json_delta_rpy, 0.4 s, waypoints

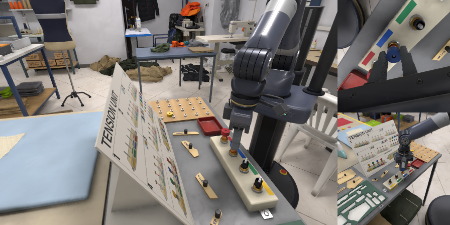R 586 46 77, 0 0 -100, 95 32 0, 25. Base. Camera 1023 185 419, -64 -58 -50, -66 75 -2

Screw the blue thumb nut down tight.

{"arm": {"position": {"x": -0.7, "y": -1.1, "z": -1.0}, "rotation": {"roll": -0.4, "pitch": 0.1, "yaw": -49.7}, "grip": 0.18}, "base": {"forward": 0.0, "left": 0.1, "turn_left": 0.0}}
